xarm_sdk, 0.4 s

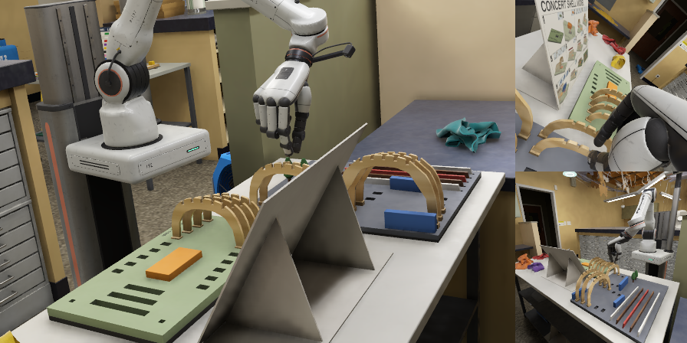R 598 37 164, 1 -6 -100, 8 -100 6, 0, tips 22 51 176, 23 82 178, 9 62 105, -14 57 94, -30 55 84. Base. Camera 1502 -1082 575, -64 70 -31, 76 65 -10
arm.set_servo_cartesian([598.3, 36.8, 164.3, 176.7, -0.3, 4.5])
arm.set_gripper_position(0)
arm.move_thumb(21.8, 51.4, 176.0)
arm.move_index(22.7, 81.7, 177.8)
arm.move_middle(8.8, 62.2, 105.3)
arm.move_ring(-13.9, 57.1, 93.8)
arm.move_little(-30.5, 55.4, 84.3)
base.move(0.0, 0.0, 0.0)

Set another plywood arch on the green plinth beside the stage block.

arm.set_servo_cartesian([599.0, 29.4, 141.1, 176.7, -0.3, 4.5])
arm.set_gripper_position(2)
arm.move_thumb(21.6, 51.7, 176.0)
arm.move_index(22.6, 81.5, 177.8)
arm.move_middle(8.7, 62.5, 105.0)
arm.move_ring(-13.7, 56.9, 93.3)
arm.move_little(-30.4, 55.7, 83.7)
base.move(-0.1, -0.1, 0.0)
